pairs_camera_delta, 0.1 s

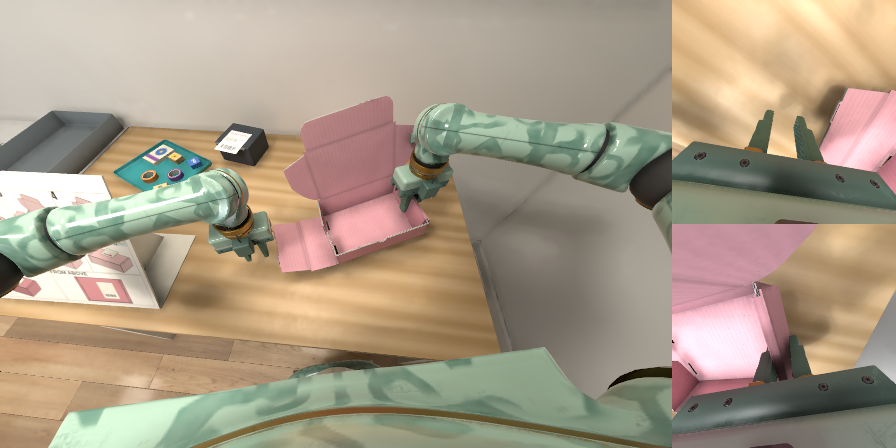R 180 -46 552, 0 55 84, 96 -25 16, 17. L -188 70 530, 0 56 83, 96 -24 16, 30. Base. Head -6 57. Camera 528, 0 -55 -83

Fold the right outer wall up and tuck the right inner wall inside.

R: position x=-2 y=+1 z=+1 grip=-8 | L: position x=+0 y=+0 z=+0 | base forward=+0 left=+0 turn_left=+0.0
